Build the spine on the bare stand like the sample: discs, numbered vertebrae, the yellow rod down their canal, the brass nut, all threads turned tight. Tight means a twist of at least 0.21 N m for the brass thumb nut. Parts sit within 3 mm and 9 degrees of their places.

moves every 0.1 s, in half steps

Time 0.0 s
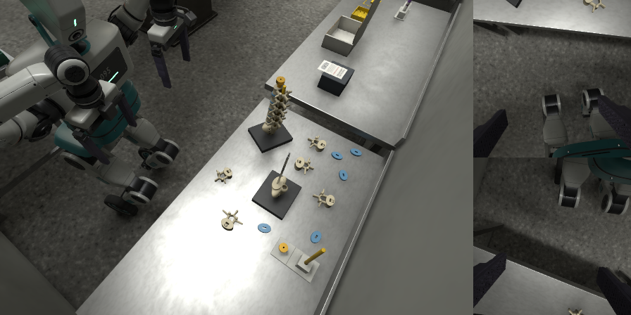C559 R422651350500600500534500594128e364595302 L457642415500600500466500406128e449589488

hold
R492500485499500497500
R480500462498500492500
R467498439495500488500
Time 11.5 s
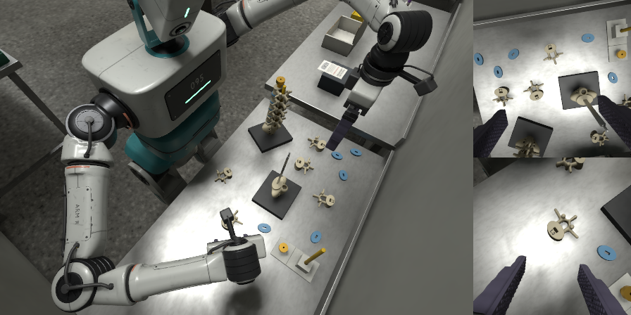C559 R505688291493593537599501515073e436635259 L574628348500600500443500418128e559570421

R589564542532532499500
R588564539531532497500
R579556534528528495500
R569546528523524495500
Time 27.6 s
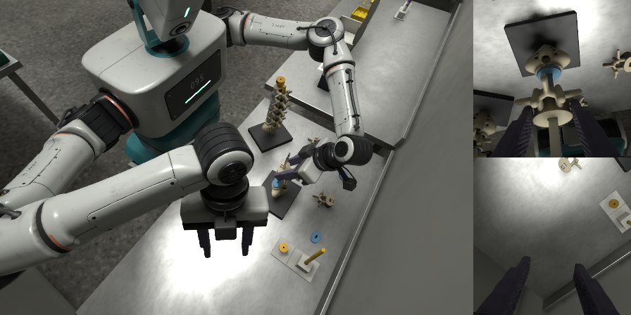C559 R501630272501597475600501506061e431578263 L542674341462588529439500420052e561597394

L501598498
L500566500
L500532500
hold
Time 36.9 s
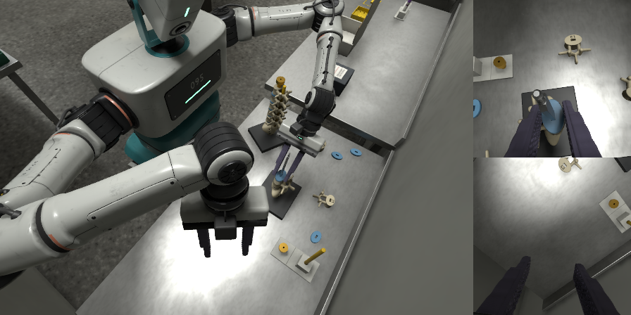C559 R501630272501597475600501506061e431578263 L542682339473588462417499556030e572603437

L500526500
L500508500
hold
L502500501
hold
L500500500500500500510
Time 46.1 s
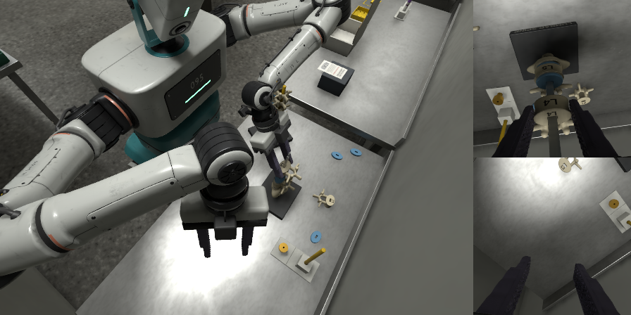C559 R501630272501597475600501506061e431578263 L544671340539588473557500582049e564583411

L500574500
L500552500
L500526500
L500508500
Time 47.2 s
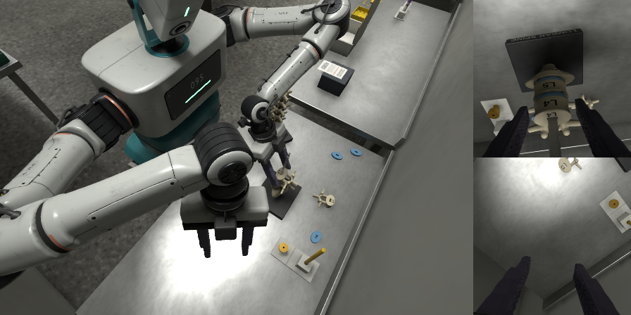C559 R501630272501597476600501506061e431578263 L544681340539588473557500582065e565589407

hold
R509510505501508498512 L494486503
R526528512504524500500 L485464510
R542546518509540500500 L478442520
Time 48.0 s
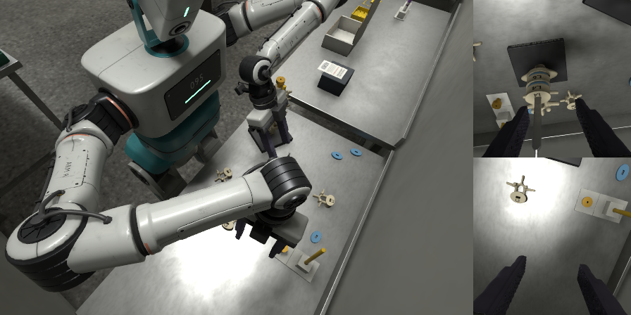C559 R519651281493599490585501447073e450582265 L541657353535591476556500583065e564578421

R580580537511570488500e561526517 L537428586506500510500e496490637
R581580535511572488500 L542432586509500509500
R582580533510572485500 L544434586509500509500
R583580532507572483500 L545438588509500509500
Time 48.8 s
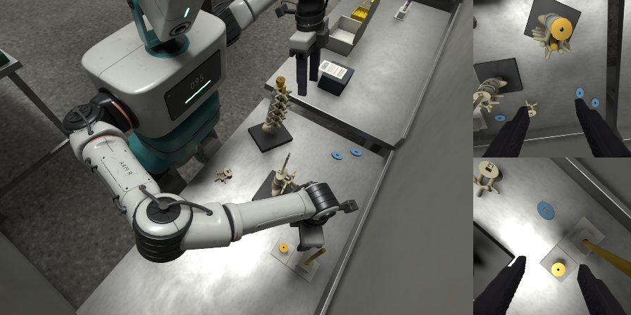C559 R555687295511599499491500400073e476599276 L560630392521597485557501583065e556587471

R581578526496570482500e559532555 L543488585507500508500
R576572523493564483500e557532563 L537500570506500506500
R567562518494558485500 L531506556505500503500
R553550515495548488500 L519504536505498503500
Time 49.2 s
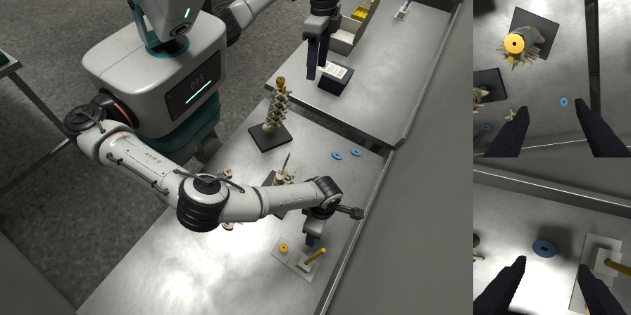C559 R571702300518598488446500416073e490608289 L567630406517598488557501582065e551596482

R542540511494536490500 L508502515
R528526506495524493500
hold
R503500499
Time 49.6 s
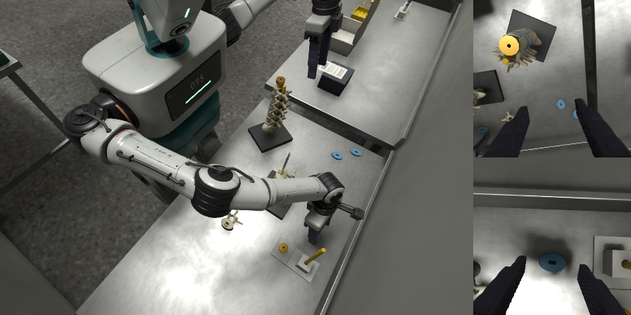C559 R576707301519597483434500425073e495613298 L568630407516598489556500583065e551596482

hold
R500500500
R502516496500498500500
R507542492500496500500
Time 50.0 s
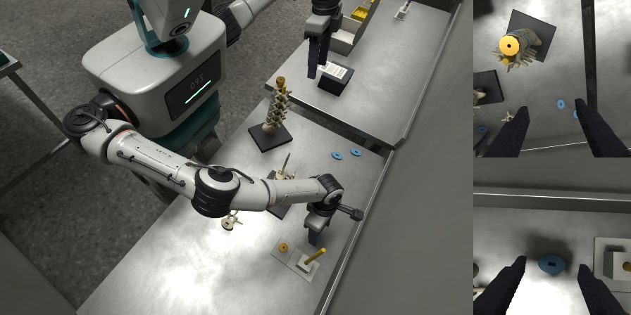C559 R576709300520597483435500424073e495614298 L568630407517598489556500583065e551596482

R508552493500496500500
R507544495
R505528496500498500466
R504512497
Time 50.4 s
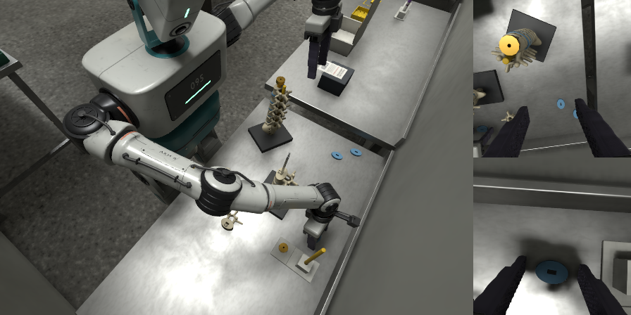C559 R577717299520597484436500423073e496622301 L568630407517598489556500583065e551596482

R503504499
hold
hold
hold
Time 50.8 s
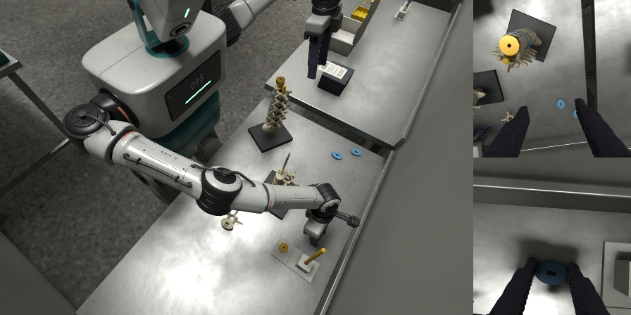C559 R578718299520597483437500423045e496623302 L568630407516598489556500583065e551596482

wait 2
R500500500500500500493
hold
R500500500500500500504
hold
R500486500
R500462500
R494438503
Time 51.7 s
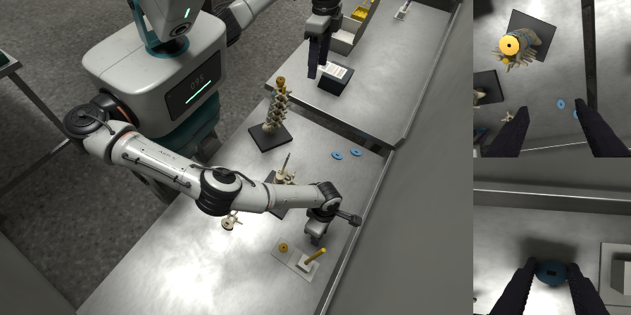C559 R578715299520597483436500423045e496620300 L568631407516598489556500583065e551596482

R486422513
R479412523500498500500
R469406531
R465402535502498501500
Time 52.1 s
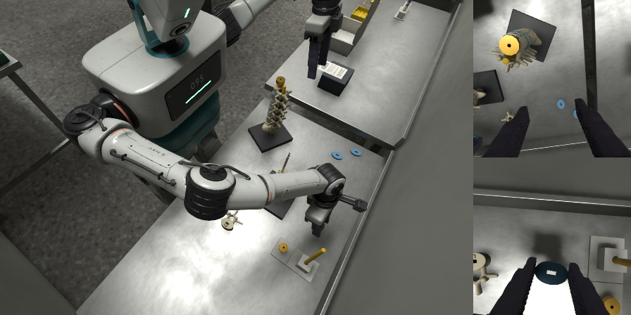C559 R574698303521596483437500422045e492604293 L568631407516598489556500583065e551596482

R462402536501496503500
R461404538501496503500
R461404538e475430496
R463404539502498501500e474430502
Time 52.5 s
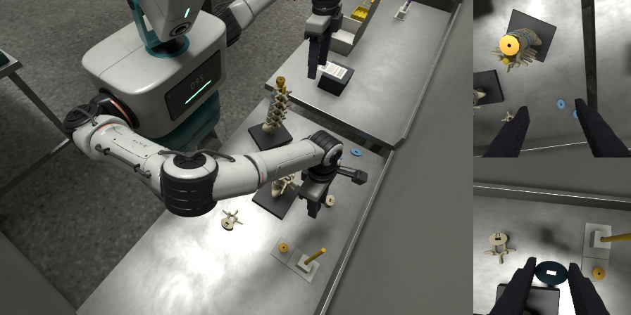C559 R565673312521596484439500421045e486588290 L568630407516598489556500583065e551596482

R463404539e473438504
R460406540501498503500
R459408542499496502500
R455416546
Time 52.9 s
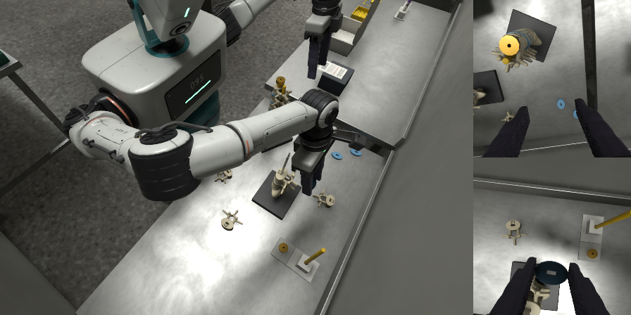C559 R557654320521596485440500420045e479575291 L568631407516598489556500583065e551596482

R446428553501498503500
R444450556501498503500
R445478554
R454498548500498500500
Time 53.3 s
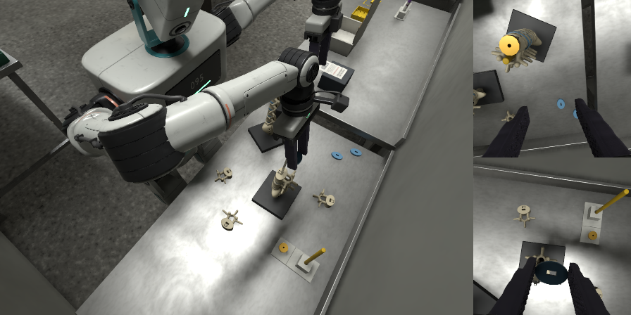C559 R544641333521596485442500419045e474566294 L568630407516598489556500583065e551596482

R463504539
R475504525
R490502510
hold
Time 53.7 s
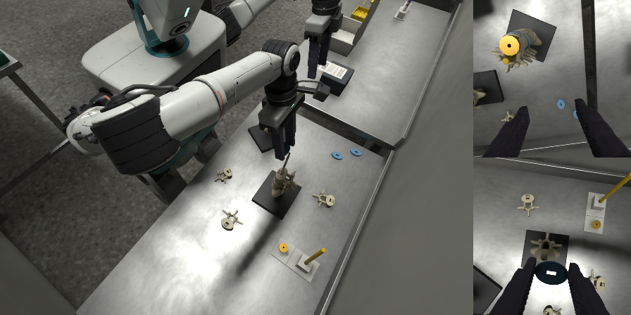C559 R539641339522596485443500418045e473564295 L568630407516598489556500583065e551596482

hold
R515504501500494500500
R528506504500490500500
R526506503500492500500
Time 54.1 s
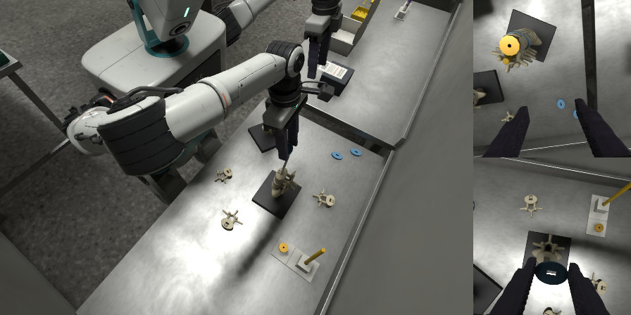C559 R542642339522597486446500416045e475566296 L568630407517598489556500583065e551596482

R517506502
R509508500
R503510499
R500516500
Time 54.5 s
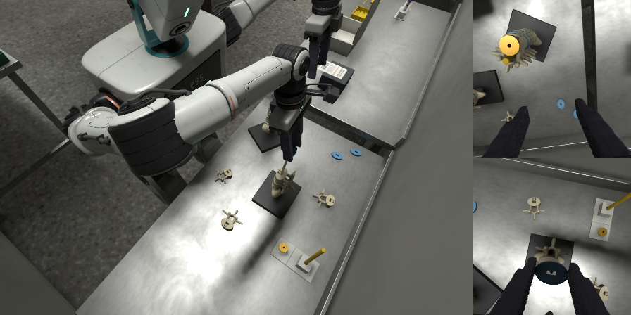C559 R544643339522597486447500415045e477567296 L568630407517598489556500583065e551596482

R500522500
R500526500
R500528500
R500532500
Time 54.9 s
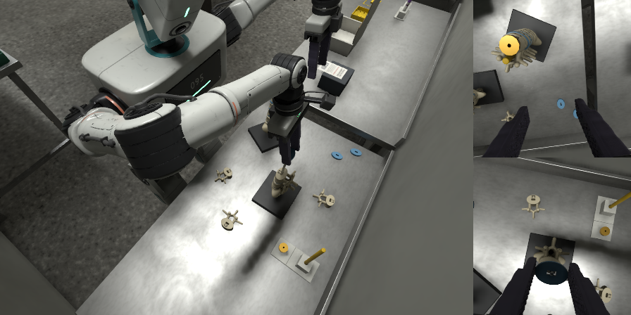C559 R544648339522597486447500415045e478569296 L568630407516598489556500583065e551596482

R500540500
R499560502e514516503
R500580500e519524503
R500588500
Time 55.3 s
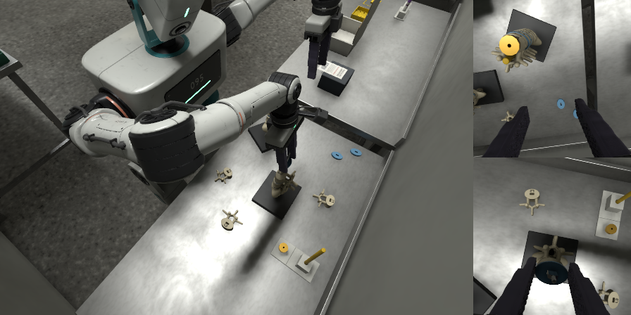C559 R544662339522597486447500415045e482573296 L568631407516598489556500583065e551596482

R500584500
R500556500
R499526502
R499508502
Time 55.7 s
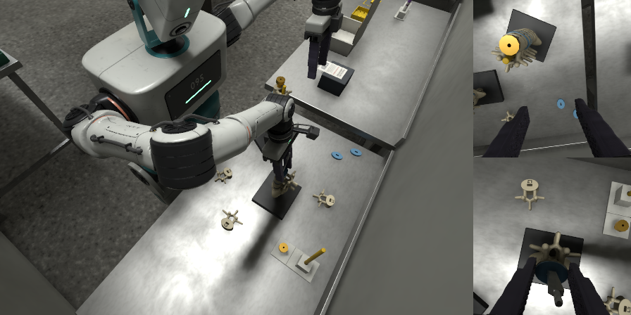C559 R544675339522597486447500415045e485579297 L568630407516598489556500583065e551596482

R500502500
hold
hold
R500500500500500500516
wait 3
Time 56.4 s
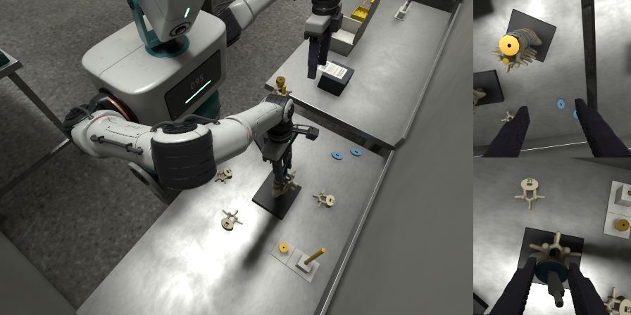C559 R544675339522597486447500415051e485579297 L568630407516598489556500583065e551596482

hold
hold
R500484500
R500458500
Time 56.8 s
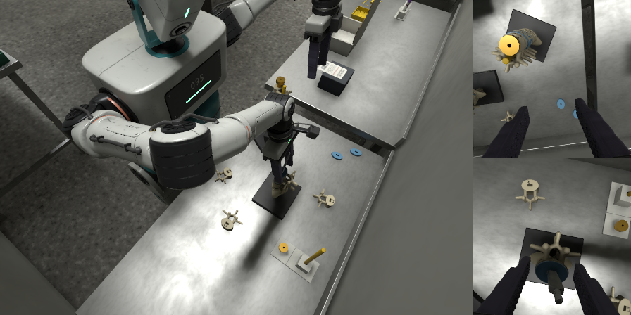C559 R544674339522597486447500415061e485578296 L568631407516598489556500583065e551596482

R500430500
R500406500
R496392495501490503515
R487388491503472506500
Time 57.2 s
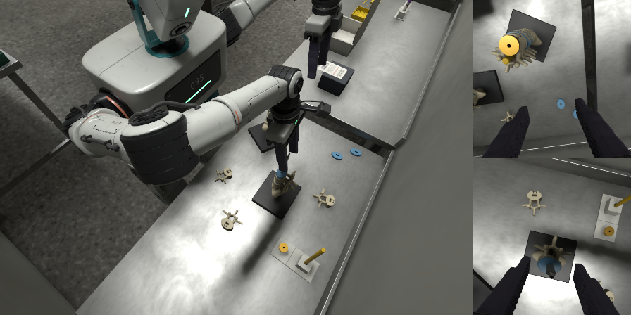C559 R543651339522597488453500412061e479571295 L568631407516598489556500583065e551596482

R465402476503458506500
R437430457502452508500
R417470443502450508500e422508421
R409516437501450510500e420526418
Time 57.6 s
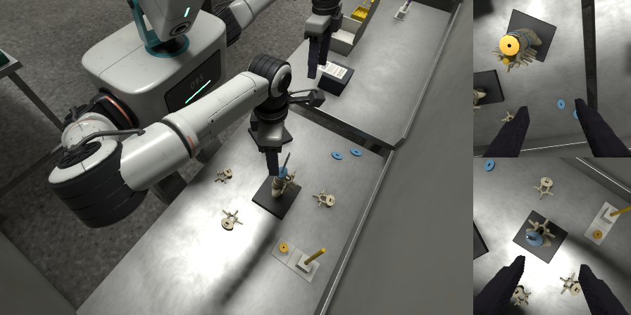C559 R531639331520598497483500402076e464569281 L568630407516598489556500583065e551596482

R411552438499452511500
R419574444499452511500
R429588450499450511500
R437598457499450511500
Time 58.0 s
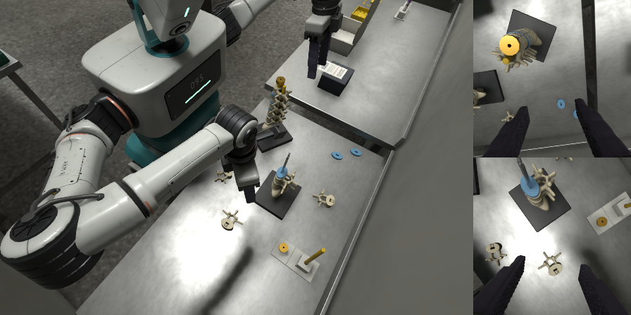C559 R512656317512599503525500403076e449581266 L568630407516598489556500583065e551596482

R448606465497452510500
R460612474495452509500e489554478
R469614481496450507500e502550488
R476616485494452506500e514552492
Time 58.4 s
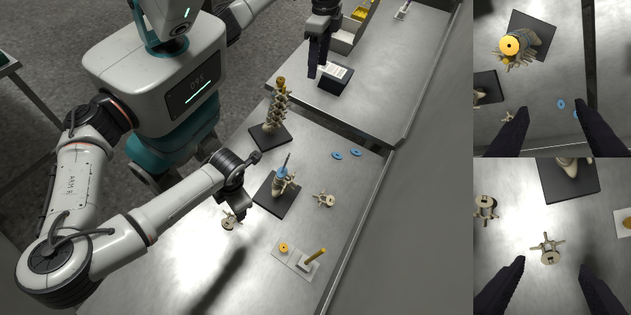C559 R503681312505600504559500419076e446594260 L568631407516598489556500583065e551596482

R482610488494456506500e523550496
R485598490494460506500e525544500
R489580492495466504500e521538503
R492562493497474501500e516528504
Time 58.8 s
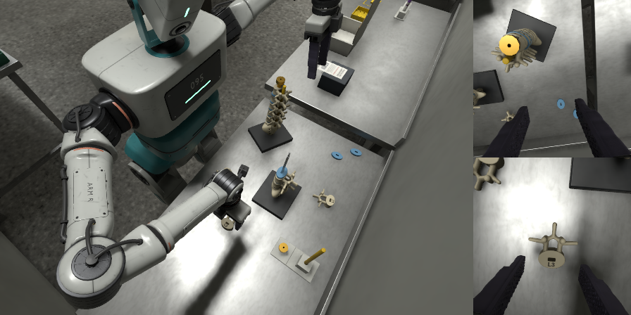C559 R500702310500600501580501440076e451604260 L568631407516598489556500583065e551596482

R496538495497484501500e507518499
R499514497e503506499
hold
R500500500
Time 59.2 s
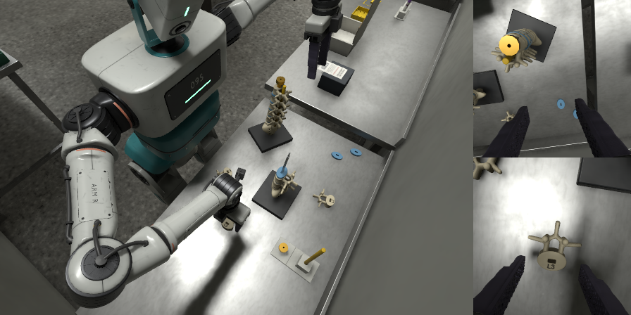C559 R500705309500600500583500444076e452607260 L568631407516598489556500583065e551596482

hold
R499516502
R500542500500498500500
R501554498
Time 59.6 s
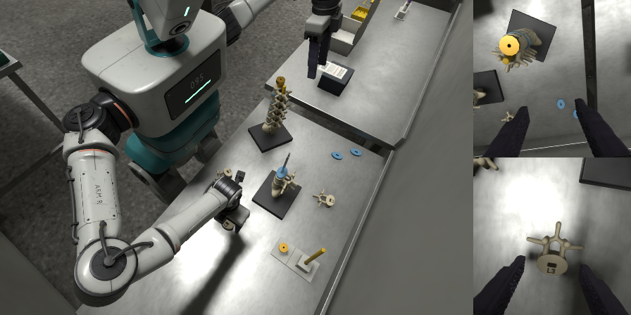C559 R499710309499600500583500444076e453609260 L568630407516598489556500583065e551596482

R502544501
R500528500501500498466
R500514500
hold
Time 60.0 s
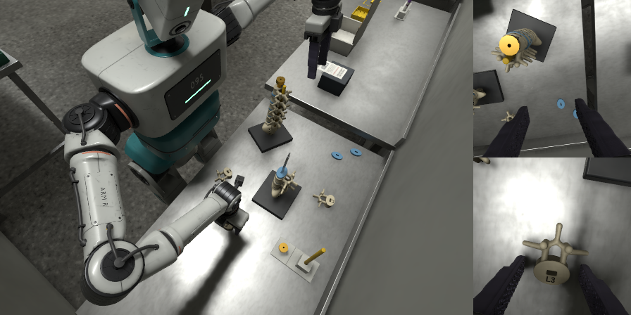C559 R500717309500600500583500445068e454614261 L568630407517598489556500583065e551596482

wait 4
R500500500500500500494
hold
hold
R500472500500502500500
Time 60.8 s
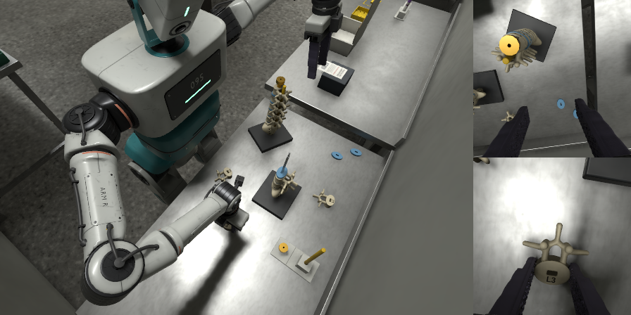C559 R500717309500600500583500444046e454614261 L568630407516598489556500583065e551596482

R503442504500506500500
R512418511499524502500e500454500
R523406521499544502500e515446510
R532398529500554500500
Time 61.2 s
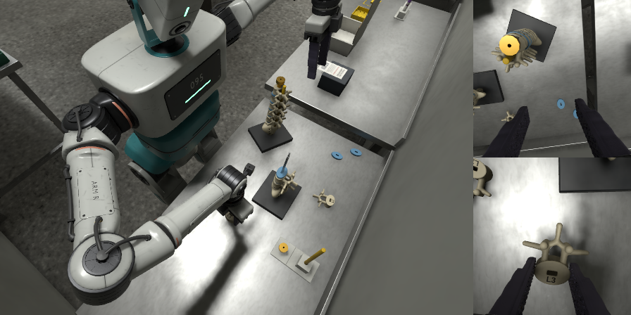C559 R502700312500600500571500430046e454604261 L568631407517598489556500583065e551596482

R538394534500556500500
R541392538500558500500
R542396539500558500500
R544398540502558501500e535440537
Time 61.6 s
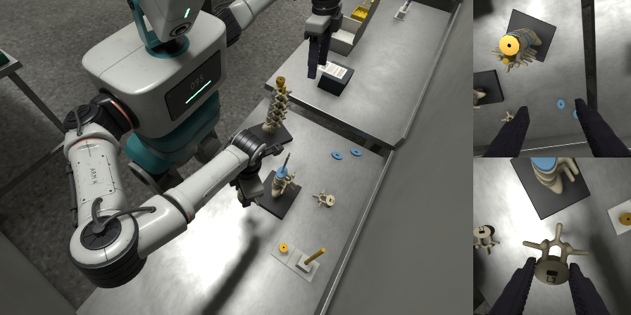C559 R511676320501600500534499406046e461593266 L568630407517598489556500583065e551596482

R544396540502558501500
R544396540500558500500
R544398540500556500500
R550402543500556500500
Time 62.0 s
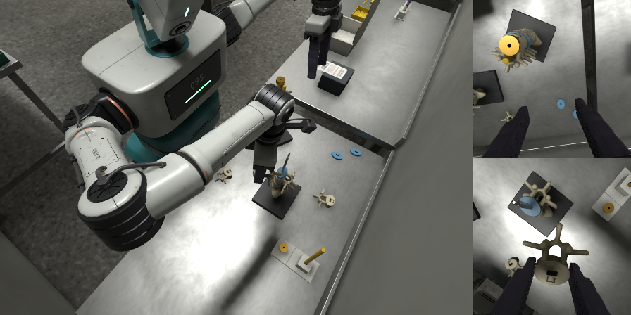C559 R521653329500600500491500400046e468580276 L568631407517598489556500583065e551596482

R553412545500556500500
R558440548498550499500
R561470547498544499500
R554496539501534498500
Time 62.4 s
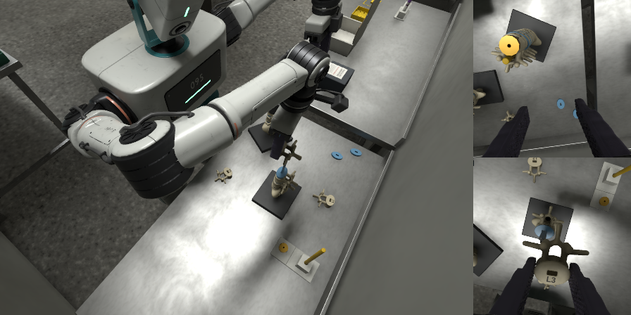C559 R535639340499600500450499413046e477572291 L568631407517598489556500583065e551596482

R542510527501526498500
R522510514501514498500
hold
hold
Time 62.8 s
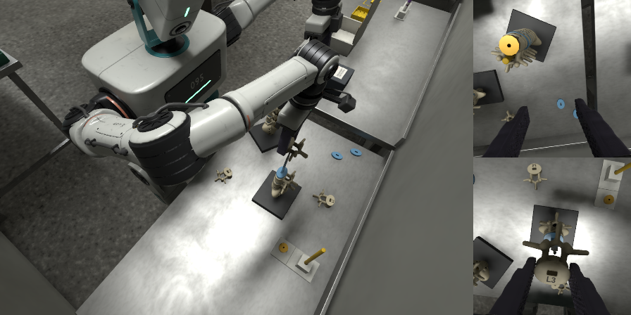C559 R540640343500600500443500418046e481573296 L568630407517598489556500583065e551596482

hold
R513504489500498500500
R524508481500496500500
R517512486
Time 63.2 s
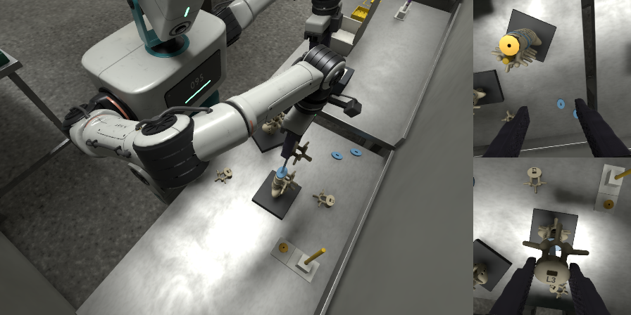C559 R543642340500600500444500417046e482574295 L568631407516598489556500583065e551596482

R505512496
R500514500
R500520500
R500526500
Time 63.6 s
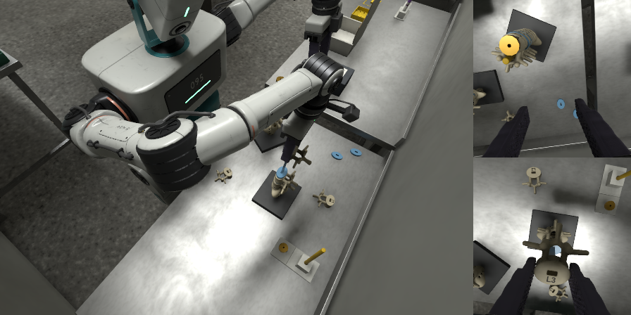C559 R543646340500600500444500417046e483576295 L568630407516598489556500583065e551596482

R500528500
R500532500e503506499
R500540500
R500556500
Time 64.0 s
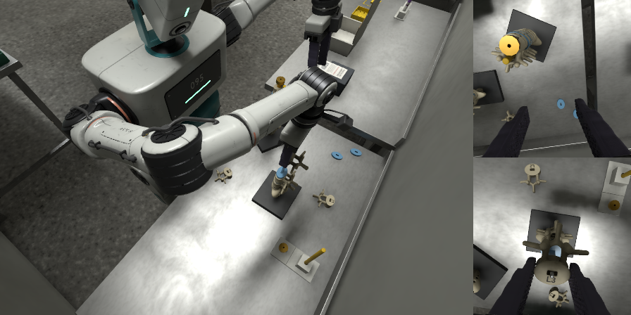C559 R543654340500600500444500417046e484578294 L568630407516598489556500583065e551596482

R500570500
R500578500
R500574500
R500550500
